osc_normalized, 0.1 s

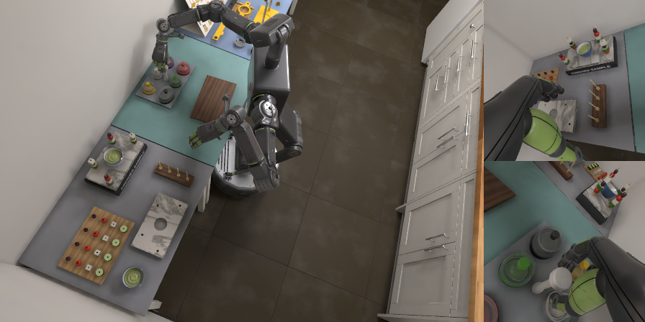R 555 -209 126, -1 -1 -100, 14 99 -1, 38, tips 15 20 125, 23 73 125, 7 73 125, -10 41 66, -22 39 59. L 292 367 386, 0 -1 -100, -98 -19 0, 96, tips 15 12 123, 21 -106 124, 4 -106 125, -13 -107 122, -28 -104 102. Base. Camera 278 1006 1593, -11 -41 -91, -99 -2 12

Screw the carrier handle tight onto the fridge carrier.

[0.004, 0.004, 0.000, 0.003, 0.000, 0.156, 0.20, 0.000, 0.000, 0.000, 0.000, 0.000, 0.000, 0.000, 0.000, 0.000, 0.000, 0.000, 0.000, 0.000, 0.000, 0.000, 0.002, 0.003, -0.001, 0.000, 0.000, 0.000, -1.00, 0.000, 0.000, 0.000, 0.000, 0.000, 0.000, 0.000, 0.000, 0.000, 0.000, 0.000, 0.000, 0.000, 0.000, 0.000, 0.000, 0.000, 0.000]
